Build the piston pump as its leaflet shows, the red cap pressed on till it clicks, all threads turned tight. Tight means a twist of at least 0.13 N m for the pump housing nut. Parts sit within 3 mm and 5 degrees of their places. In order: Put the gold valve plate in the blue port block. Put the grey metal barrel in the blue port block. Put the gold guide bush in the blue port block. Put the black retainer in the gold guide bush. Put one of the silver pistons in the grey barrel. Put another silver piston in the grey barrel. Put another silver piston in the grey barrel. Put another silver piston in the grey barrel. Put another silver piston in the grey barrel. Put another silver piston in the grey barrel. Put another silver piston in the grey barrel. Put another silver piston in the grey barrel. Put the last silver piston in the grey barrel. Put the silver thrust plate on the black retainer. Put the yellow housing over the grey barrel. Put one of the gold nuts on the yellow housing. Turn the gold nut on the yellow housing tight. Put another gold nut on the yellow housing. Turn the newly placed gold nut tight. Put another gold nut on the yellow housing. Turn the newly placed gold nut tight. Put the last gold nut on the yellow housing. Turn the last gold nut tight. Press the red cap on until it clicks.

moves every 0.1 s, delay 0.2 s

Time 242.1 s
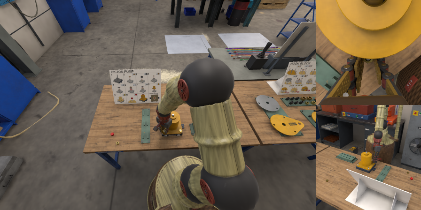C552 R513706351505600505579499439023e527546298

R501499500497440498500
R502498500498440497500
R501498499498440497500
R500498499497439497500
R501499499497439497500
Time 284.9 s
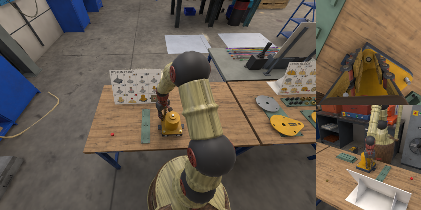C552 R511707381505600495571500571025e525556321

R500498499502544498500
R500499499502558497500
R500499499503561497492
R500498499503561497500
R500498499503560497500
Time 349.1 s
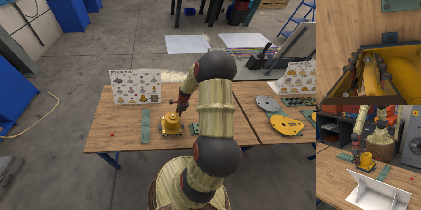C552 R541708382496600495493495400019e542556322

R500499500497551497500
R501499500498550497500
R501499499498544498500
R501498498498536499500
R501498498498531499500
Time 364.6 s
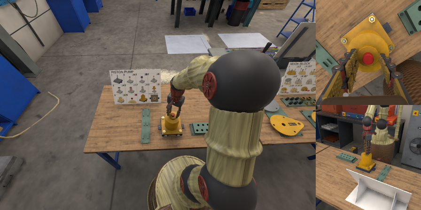C552 R527676367501600500586499449046e537537289

R501477499
R501469497
R502461493
R502455488
R503454483
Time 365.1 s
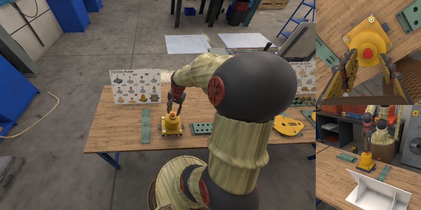C552 R528668366501600500586499449046e537535283

R503458479
R503467479
R503474481
R503483487
R502489492
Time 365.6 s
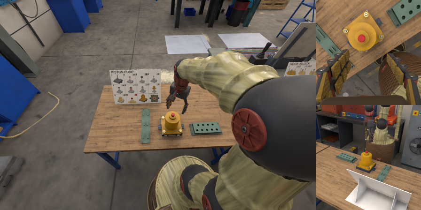C552 R529647358501600500586500449080e539531266

R501495496
hold
hold
hold
hold
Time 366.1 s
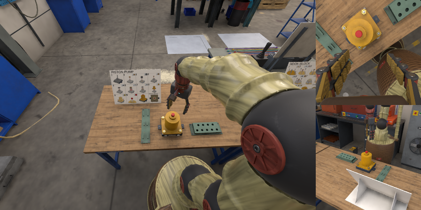C552 R529643355501600500586499449080e540531260

hold
hold
hold
hold
hold
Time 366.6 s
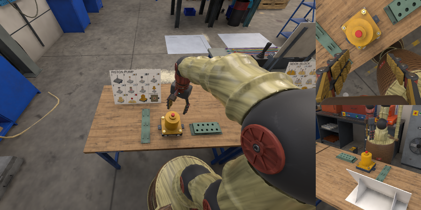C552 R529643355501600500586499449080e540531260

hold
hold
hold
hold
hold
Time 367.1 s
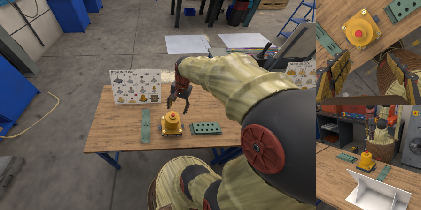C552 R529643355501600500586499449080e540531260

done
